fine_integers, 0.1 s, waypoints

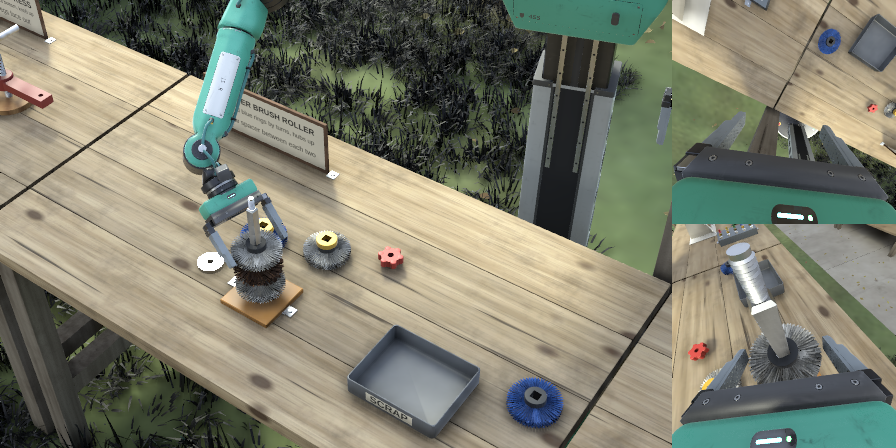R 584 -493 144, 43 67 -61, 84 -54 -1, 109. L 475 249 486, 0 0 -100, 0 -100 0, 110. Camera 1862 149 1518, -69 -26 -68, -32 95 -3
58416,-49338,14368,-21883,-11884,-10715,10934,47506,24910,48609,-31407,-6,34,11000

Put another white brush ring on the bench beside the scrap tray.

58284,-49413,14350,-21879,-11902,-10724,7405,47513,24903,48593,-31414,-5,17,11000
